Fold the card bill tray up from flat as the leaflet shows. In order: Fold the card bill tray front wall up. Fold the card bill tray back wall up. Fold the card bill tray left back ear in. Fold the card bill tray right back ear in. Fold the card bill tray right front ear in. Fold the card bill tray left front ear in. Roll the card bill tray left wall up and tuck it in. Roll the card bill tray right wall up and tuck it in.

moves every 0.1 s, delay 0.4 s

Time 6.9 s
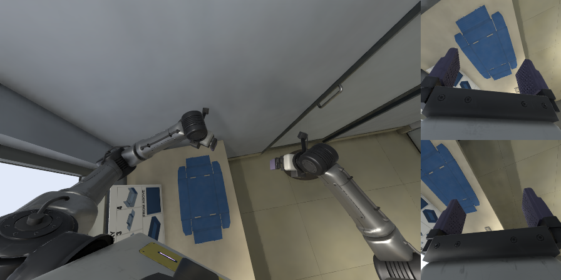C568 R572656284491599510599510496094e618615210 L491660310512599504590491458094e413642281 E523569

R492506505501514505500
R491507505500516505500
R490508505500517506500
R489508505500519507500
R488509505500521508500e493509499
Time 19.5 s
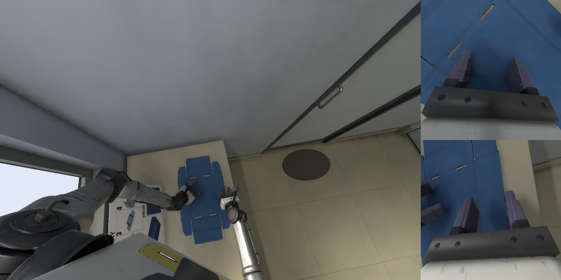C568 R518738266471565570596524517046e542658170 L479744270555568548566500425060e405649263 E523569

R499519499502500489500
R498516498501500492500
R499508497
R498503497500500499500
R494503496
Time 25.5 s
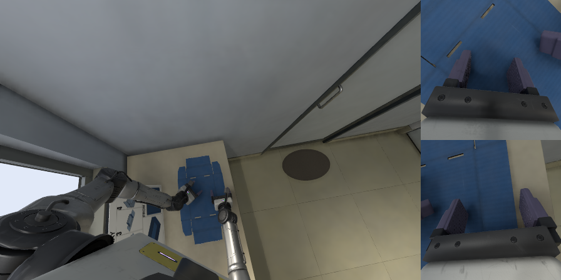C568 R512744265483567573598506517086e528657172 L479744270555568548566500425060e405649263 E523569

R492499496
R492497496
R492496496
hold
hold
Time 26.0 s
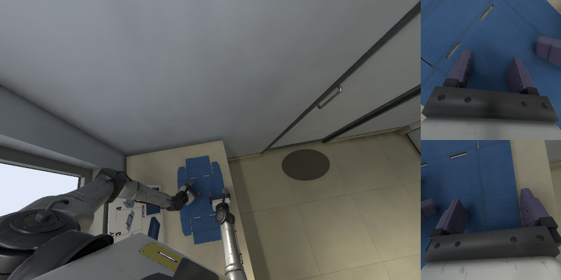C568 R510744265485567573599505516087e526657172 L479744270555568548566500425060e405649263 E523569

hold
R492497497
R491493496
R489490496
R489489496e491496492
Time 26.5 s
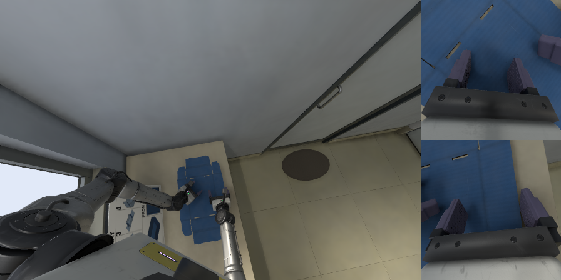C568 R510743265484567573599505516087e525657171 L479744270555568548566500425060e405649263 E523569

R488488497
R495489497499500502500
R497490498499500503500
R497492498500500504460
R506497499499500506500
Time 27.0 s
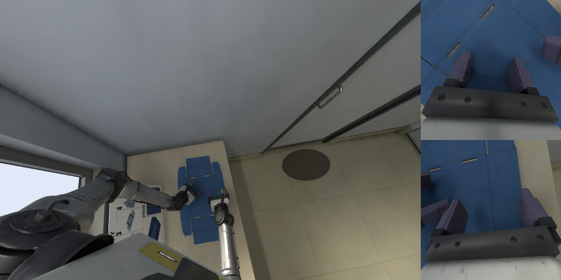C568 R507738264483567573598506517086e521655168 L479744270555568548566500425060e405649263 E523569

R517504501499500508500
R525509503499500509500
R525510502499500508500
R516507500499500505500
hold
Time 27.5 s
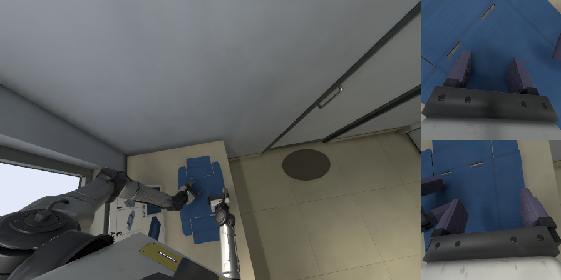C568 R508735264478566572598515516081e520654166 L479744270555568548566500425060e405649263 E523569

hold
hold
R501506498501500492540
R500511498502500485500
R492512496502500488500
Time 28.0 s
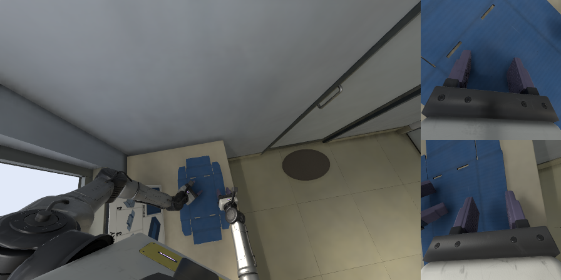C568 R516738266472565571596524516046e537658169 L479744270555568548566500425060e405649263 E523569

R488510495501500493500
R492508496500500496500
R496507497
R500505498
R499504498
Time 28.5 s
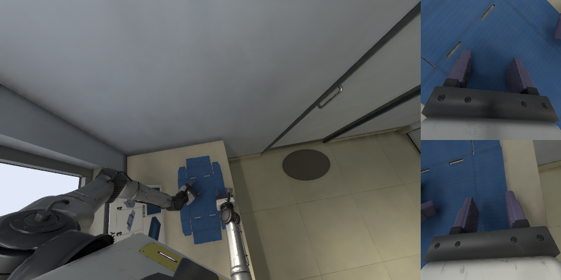C568 R514742265482566573598509517046e530657170 L479744270555568548566500425060e405649263 E523569

R495504496
R493504495
R492504495
R492504495
R494503495
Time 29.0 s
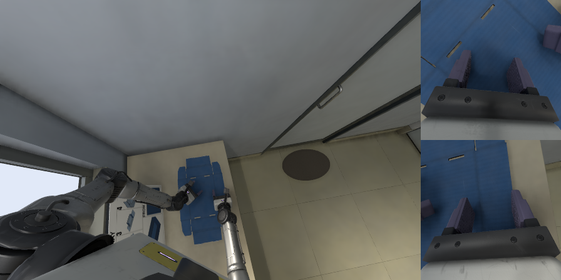C568 R512744265484566573598505517066e528657172 L479744270555568548566500425060e405649263 E523569

R497501495
R499500497499500500500
R499498498500500498500
R499497499500500497500
R499497498500501496500
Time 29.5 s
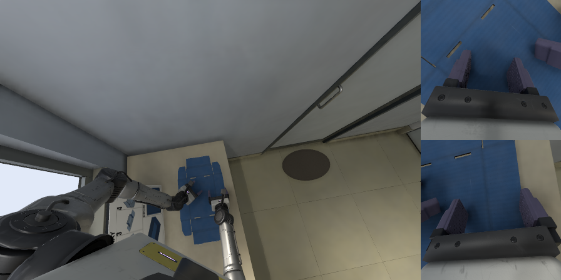C568 R509744265484566573598505517086e525657172 L479744270555568548566500425060e405649263 E523569

hold
R500499498500500499500
R501500498
hold
hold
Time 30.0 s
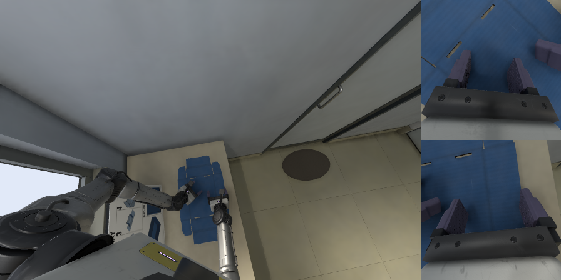C568 R508742264488567573599500516086e519655171 L479744270555568548566500425060e405649263 E523569

hold
R508499499499500504500
R514499500499500508500
R513502500499500506500
R506507499
R499508498
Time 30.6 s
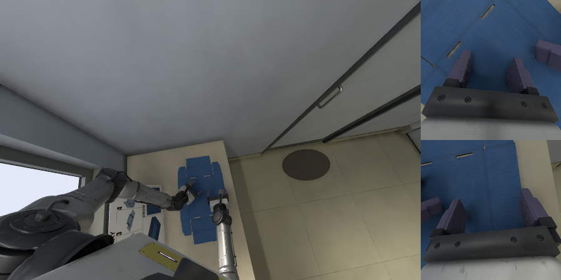C568 R508742264488567573599499516086e519655171 L479744270555568548566500425060e405649263 E523569

R499505499
R497503497
R493502497 L498512498
R490502496 L499512498
R488502496 L499512498
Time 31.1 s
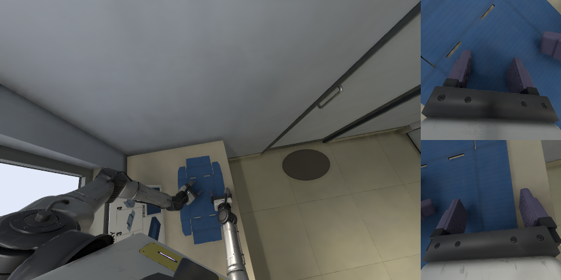C568 R512744265483567572598507516086e527657172 L479744270555568548566500425060e405649263 E523569

R489502496
R489502496 L498512498
R488501496
L496512498
R489501496
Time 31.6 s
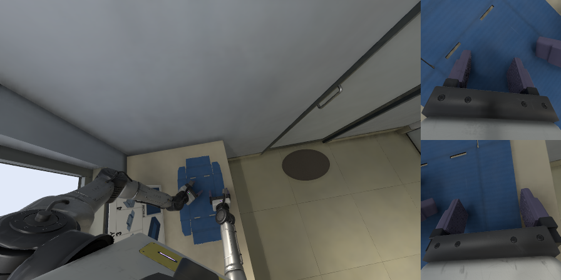C568 R510744265485567573599505516087e525657172 L480744270555568548566500425060e405649263 E523569

hold
R488499496
R485485496
R497501498500500500500 L497500498500500500500
hold
hold
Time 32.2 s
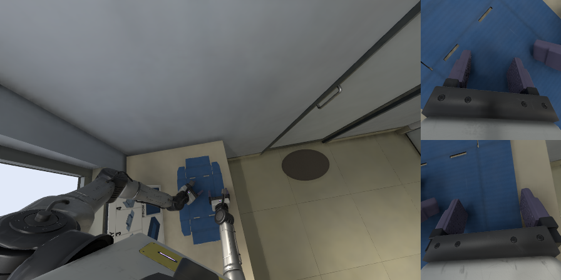C568 R510744265486567573599504516088e524657172 L480744270555568548566500425060e405649263 E523569

hold
hold
hold
L500501500
hold
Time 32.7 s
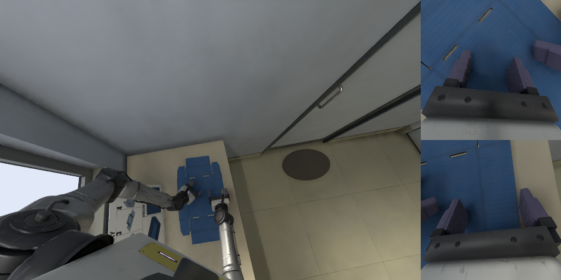C568 R510744264486567573599504516086e523656172 L480744270555568549566500425060e405649263 E523569

hold
hold
R500500500 L499500499
R502496500 L492495493499496500500
R506492501500500501488 L484491487498491499500
R516493503499500505500 L476493479498487498500
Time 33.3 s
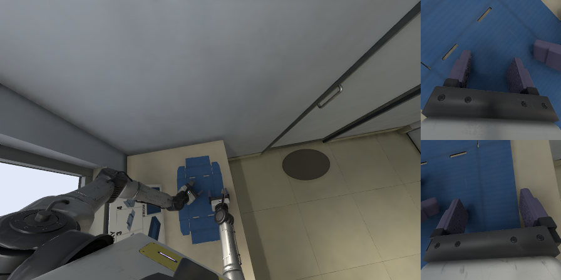C568 R509744264485567573599505516086e524656172 L480744270555568548566500425060e406649263 E523569

R528496505498499509460 L472498476498485497500
R539497507498499512500 L472501474497484496500
R542497509498499514500 L471502475497485497500
R540498509498499513500e574499515 L473501477498486498500
R537499507498499511500e560496516 L477501481498488498500
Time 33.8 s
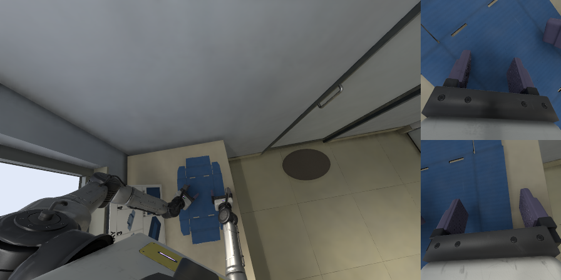C568 R514741265482567572598510516085e525656170 L472741263548569554576497436060e400648259 E523569

R532500505498499509500e531496511 L488505489499492498500
R522499504499499508500e511499507 L496508497
R511499503500500505500e504500503 L500506500
L502503500
L510502501
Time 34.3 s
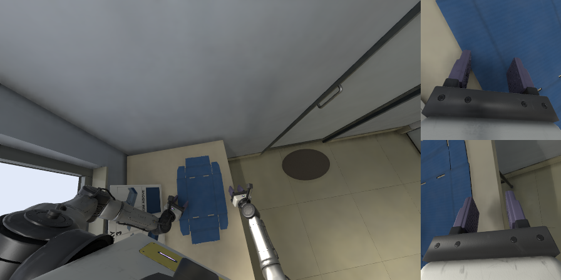C568 R535740270466564569593532516046e558657176 L458742251537569562590490457060e393648247 E523569

L520501503
L530501504
L532501504e521507503
L499501501
hold
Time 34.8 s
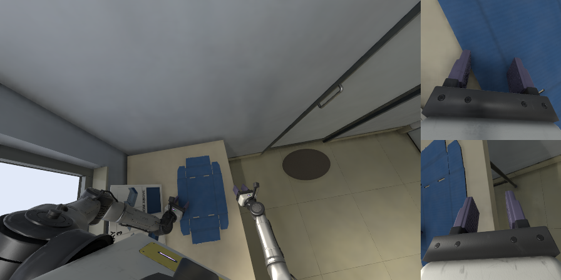C568 R539740270462562568591538516046e561657178 L459744250536569562590490459061e395650246 E523569

L501500500
L500500499500500500500
hold
hold
hold
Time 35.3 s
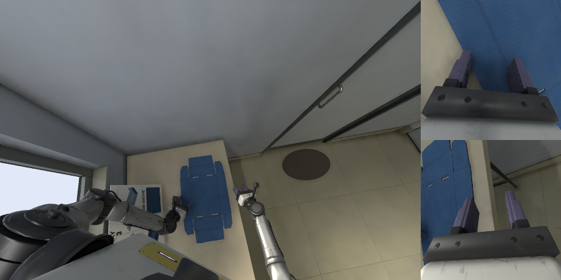C568 R540740271462562568591538516046e561657178 L464744251537569562590490458060e398651245 E523569

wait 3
L503501501
L506500502500499500500
L509500502
L511500502
L510500502
L509500502
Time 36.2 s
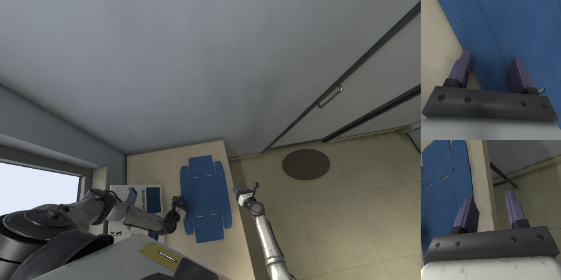C568 R539740271462562568591538516046e561657178 L464744251536569562590490459060e398651245 E523569

L510501501
L511501501
L510500502
L509500502
L509500502
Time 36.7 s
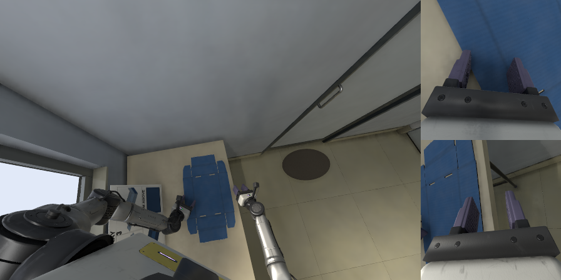C568 R539740271462562568591538516046e561657178 L469744252536569563591490459060e401652245 E523569

L510500501
L510500502
L510500502
L510500502
L510500502
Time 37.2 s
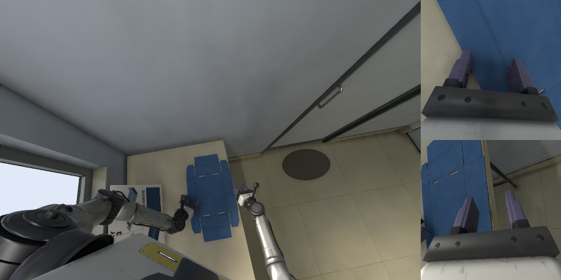C568 R539740271462562568591538516046e561657178 L474744253536569563591490459060e405654245 E523569

L505497501
L501493501500501500500
L506489509501506501500
L515488518502511502500
L522493524502515503500
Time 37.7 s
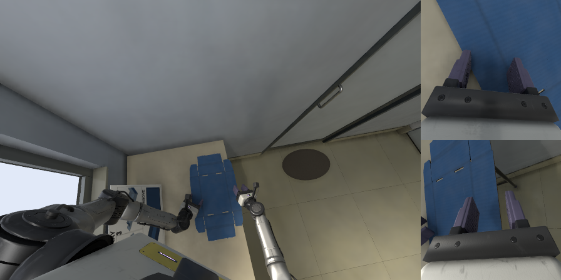C568 R540740271462562568591538516046e561657178 L480744254536569563591490459060e408655245 E523569

L523499525502516503500
L522501525502516503500
L522502524502516503500e515495527
L520502521502514503500
L516501518502511502500
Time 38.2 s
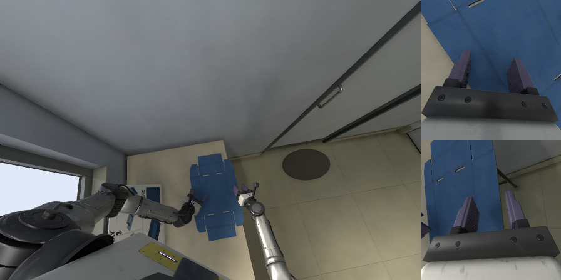C568 R540740271462562569591538516046e561657178 L486739261543569558584493446060e408653252 E523569

L509500509501507501500
hold
hold
hold
R499506499500501503500 L500507500500499500500
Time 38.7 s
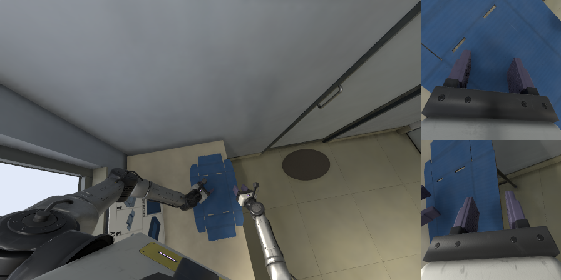C568 R540740271462562569591538516046e561657178 L496740272553569549568500427060e415651265 E523569

R497512498499502505500 L501513500
R494514498499501505500 L500513499499499500500
R493511499500500503500 L500510500
R491506500 L500508501
R490502498 L498512499
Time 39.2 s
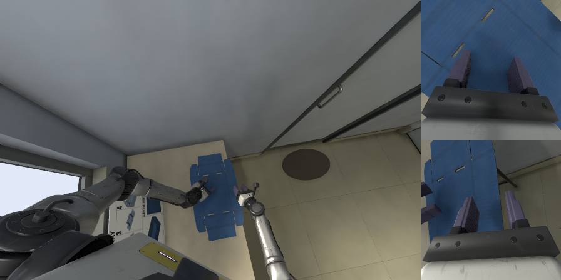C568 R540741270461562569591539516046e560657179 L497741274554569547565501424060e416651265 E523569

R492496496499500498500
R495490497500500497500
R493485496500500496500
R492481496501500496500
R489479496501500499500
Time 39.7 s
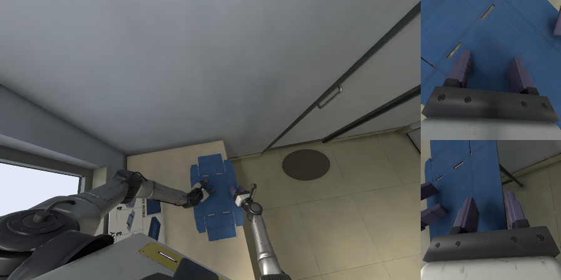C568 R535746270459560569589544515046e553659182 L499745274555569548566500425060e419653263 E523569

R487481496500500502500
R491488497e504499492
R495495497e503499497
L495512498
hold
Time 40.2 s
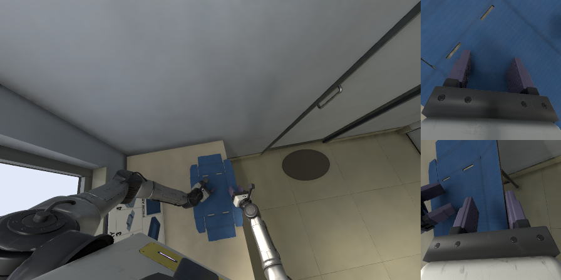C568 R533738269463562569592537515046e560657175 L499744274555568548566500425060e419653263 E523569

R496498498
R491494497499500504500
R484489496499500508460
R479490495499499507460
R476495495499499505460
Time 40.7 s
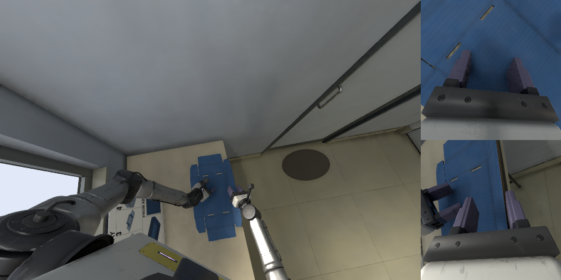C568 R531735269463562569591539515046e561656173 L499744274555568548566500425060e419653263 E523569

R475499495
R475503494
R480508495500500501463
R484512496
R487515496
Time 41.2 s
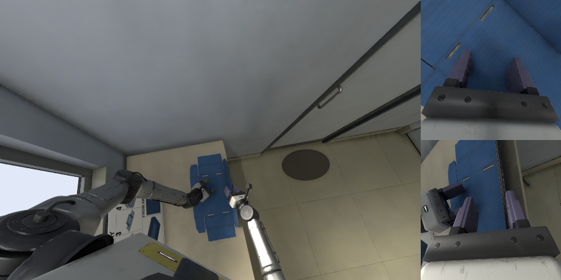C568 R525731268458560568588545515046e558657171 L499744274555568548566500425060e419653263 E523569

R489516496499500501500e500502513
R490516495e496502510
R491518492e490503507
R492516491e490503504
R495513491e496502503
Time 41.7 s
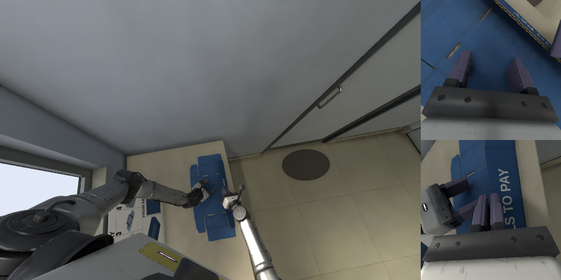C568 R517735267457559569587546515001e554658173 L499744274555568548566500425060e419653262 E523569

R505504493e510499500
R517493495e514497492
R526483500500500495500e504497483 L495511497
R531479502501500491536e493497479 L497510498
R520478502501500490500e484498480 L497509498
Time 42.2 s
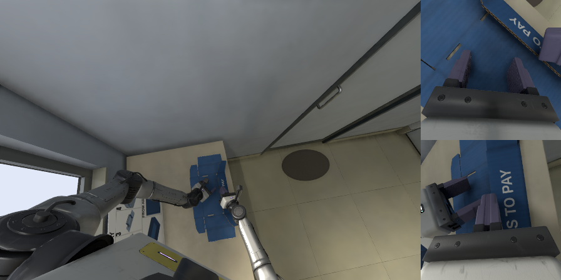C568 R515738268456557569587548515000e553658176 L499744274555568548566500425060e419653262 E523569

R513481501501501489500e481498483
R509488500501501492500e487499490
Re495499497
hold
hold
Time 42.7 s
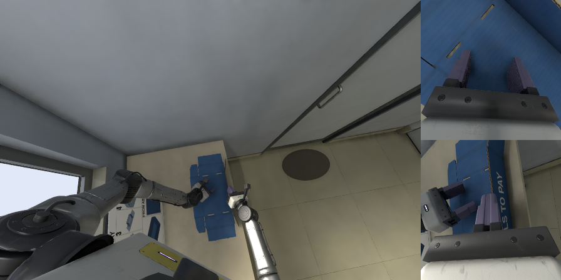C568 R526728268462561569591539516000e553657168 L498744274555569548566500425060e418653263 E523569

hold
hold
hold
hold
hold
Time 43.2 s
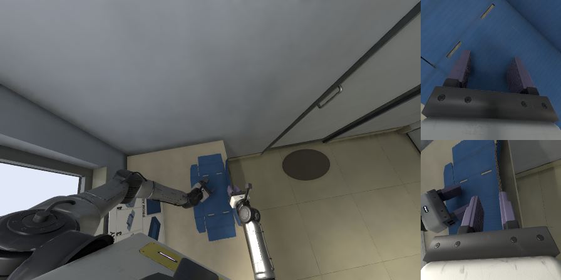C568 R528726269467563570593532515033e550656165 L498744274555569548566500425060e419653263 E523569

R500501499
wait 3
R501504500498499496500 L497502499
R503507501496499492500e479502504 L496495498499499500486
R503507502496499491500e471502505 L493487496498494497500
R504508503496499491492e472501507 L489483493496488493500
R501514501e484501509 L484488487495485491500
R497519499499500498464 L480494483495484491500
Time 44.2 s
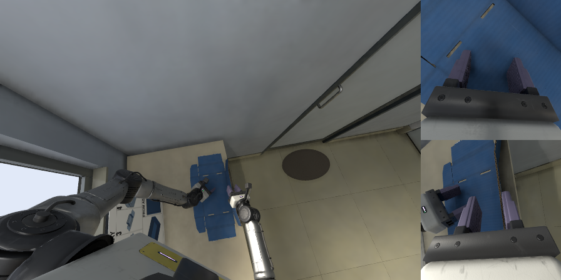C568 R529726269468565569594530516036e549657166 L498744273554569548566500425060e418652263 E523569

R498517499 L479497481494484491500
R498512499 L479497482494484490500
R499506500 L478498482495484490500
L477498481495484491500
L478498481495485491500
